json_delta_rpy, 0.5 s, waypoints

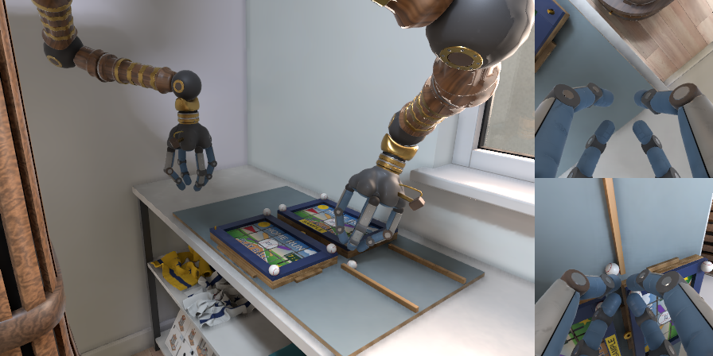R 574 -178 80, -38 12 -92, -53 78 32, 18, tips 0 -19 179, 18 0 179, 0 19 179, -19 0 179. L 393 298 125, 0 0 -100, -100 0 0, 44, tips 0 32 179, 32 0 179, 0 -32 179, -31 0 178. Base. Camera -50 -713 488, 55 78 -31, 82 -58 0

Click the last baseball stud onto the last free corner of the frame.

{"right": {"position": {"x": 0.3, "y": -10.0, "z": -16.0}, "rotation": {"roll": -0.5, "pitch": -0.3, "yaw": 0.0}, "thumb": {"thumb_x": 0.0, "thumb_y": -0.4, "thumb_z": 0.8}, "index": {"index_x": 1.0, "index_y": 0.1, "index_z": 0.3}, "middle": {"middle_x": 0.0, "middle_y": 0.4, "middle_z": 0.2}, "ring": {"ring_x": 0.1, "ring_y": 0.0, "ring_z": 0.0}}, "left": {"position": {"x": -0.3, "y": 0.7, "z": -0.4}, "rotation": {"roll": 0.6, "pitch": 0.0, "yaw": -0.7}, "index": {"index_x": 0.2, "index_y": 0.0, "index_z": 0.1}, "middle": {"middle_x": 0.0, "middle_y": -0.7, "middle_z": 0.1}, "ring": {"ring_x": 0.1, "ring_y": 0.0, "ring_z": 0.2}}, "base": {"forward": 0.0, "left": -0.1, "turn_left": 0.0}}
